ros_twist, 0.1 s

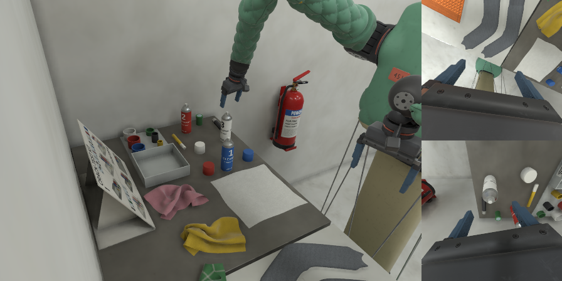R 435 -596 231, 1 -23 -97, 98 18 -3, 86. L 519 170 384, 0 0 -100, 18 -98 0, 110. Base. Camera 1175 442 838, -44 -71 -55, -86 51 3

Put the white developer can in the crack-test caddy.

right_twist: {linear: {x: 0.000, y: -0.044, z: -0.059}, angular: {x: -0.07, y: -0.07, z: -0.59}}
right_gripper: {position: 0.086}
left_twist: {linear: {x: -0.004, y: -0.001, z: 0.001}, angular: {x: 0.00, y: 0.00, z: 0.00}}
left_gripper: {position: 0.110}
cmd_vel: {linear: {x: 0.000, y: 0.000}, angular: {z: 0.00}}
